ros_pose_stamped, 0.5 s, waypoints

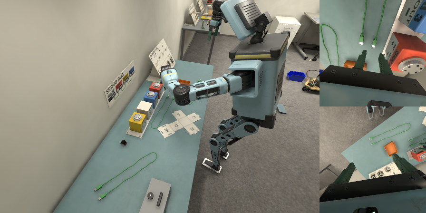R 406 -150 438, 0 0 -100, 0 100 0, 110. L 536 244 103, 6 -25 -97, 96 27 -1, 36. Base. Camera -66 1126 914, 45 -57 -69, -79 -61 0
right_pose: {position: {x: 0.4056, y: -0.1504, z: 0.4377}, orientation: {x: 0.000, y: 1.000, z: 0.001, w: 0.001}}
right_gripper: {position: 0.1100}
left_pose: {position: {x: 0.5359, y: 0.2440, z: 0.1034}, orientation: {x: 0.598, y: 0.791, z: -0.081, w: 0.101}}
left_gripper: {position: 0.0358}
base: {forward: 0.0000, left: 0.0000, turn_left: 0.000}

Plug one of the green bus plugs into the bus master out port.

right_pose: {position: {x: 0.4057, y: -0.1506, z: 0.4380}, orientation: {x: 0.000, y: 1.000, z: 0.001, w: 0.001}}
left_pose: {position: {x: 0.5342, y: 0.2444, z: 0.0590}, orientation: {x: 0.597, y: 0.791, z: -0.081, w: 0.102}}
base: {forward: -0.0002, left: -0.0001, turn_left: 0.000}
